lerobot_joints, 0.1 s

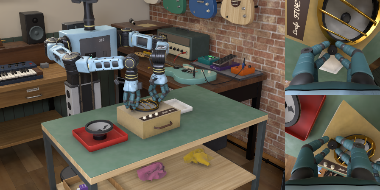R joints 83 7 -75 53 -104 97 100, 585 -55 123, 0 0 -100, -55 83 0, 15, tips 18 -16 131, 19 16 131, -19 15 131, -19 -15 131. L joints 87 19 -84 62 -94 93 -111, 582 110 122, 0 0 -100, -90 -44 1, 12, tips 18 14 131, 19 -14 131, -19 -14 131, -19 15 131. Torso joints 708. Base. Camera 1906 -893 770, -77 53 -36, 57 82 -1
{"right_j1.pos": 83.2, "right_j2.pos": 7.3, "right_j3.pos": -75.0, "right_j4.pos": 52.7, "right_j5.pos": -104.1, "right_j6.pos": 97.1, "right_j7.pos": 100.0, "right_grip.pos": 14, "right_thumb_x.pos": 18.4, "right_thumb_y.pos": -15.7, "right_thumb_z.pos": 131.4, "right_index_x.pos": 18.6, "right_index_y.pos": 15.6, "right_index_z.pos": 131.3, "right_middle_x.pos": -18.6, "right_middle_y.pos": 15.1, "right_middle_z.pos": 131.2, "right_ring_x.pos": -18.6, "right_ring_y.pos": -15.5, "right_ring_z.pos": 131.1, "left_j1.pos": 87.4, "left_j2.pos": 18.9, "left_j3.pos": -84.3, "left_j4.pos": 62.4, "left_j5.pos": -94.3, "left_j6.pos": 93.0, "left_j7.pos": -110.6, "left_grip.pos": 11, "left_thumb_x.pos": 18.2, "left_thumb_y.pos": 14.4, "left_thumb_z.pos": 131.2, "left_index_x.pos": 18.6, "left_index_y.pos": -14.3, "left_index_z.pos": 131.2, "left_middle_x.pos": -18.6, "left_middle_y.pos": -14.0, "left_middle_z.pos": 131.1, "left_ring_x.pos": -18.6, "left_ring_y.pos": 14.8, "left_ring_z.pos": 130.8, "t1.pos": 707.9, "forward.pos": 0.0, "left.pos": 0.0, "turn_left.pos": 0.0}

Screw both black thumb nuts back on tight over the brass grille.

{"right_j1.pos": 84.1, "right_j2.pos": 7.6, "right_j3.pos": -76.7, "right_j4.pos": 53.0, "right_j5.pos": -102.4, "right_j6.pos": 96.4, "right_j7.pos": 60.9, "right_grip.pos": 12, "right_thumb_x.pos": 18.3, "right_thumb_y.pos": -15.6, "right_thumb_z.pos": 131.4, "right_index_x.pos": 18.6, "right_index_y.pos": 15.3, "right_index_z.pos": 131.1, "right_middle_x.pos": -18.6, "right_middle_y.pos": 15.0, "right_middle_z.pos": 131.3, "right_ring_x.pos": -18.6, "right_ring_y.pos": -15.5, "right_ring_z.pos": 130.9, "left_j1.pos": 87.0, "left_j2.pos": 19.2, "left_j3.pos": -83.7, "left_j4.pos": 63.2, "left_j5.pos": -95.1, "left_j6.pos": 93.1, "left_j7.pos": -70.7, "left_grip.pos": 12, "left_thumb_x.pos": 18.1, "left_thumb_y.pos": 14.4, "left_thumb_z.pos": 131.2, "left_index_x.pos": 18.6, "left_index_y.pos": -14.3, "left_index_z.pos": 131.0, "left_middle_x.pos": -18.6, "left_middle_y.pos": -13.9, "left_middle_z.pos": 130.9, "left_ring_x.pos": -18.6, "left_ring_y.pos": 14.1, "left_ring_z.pos": 130.9, "t1.pos": 707.9, "forward.pos": 0.0, "left.pos": 0.1, "turn_left.pos": 0.0}
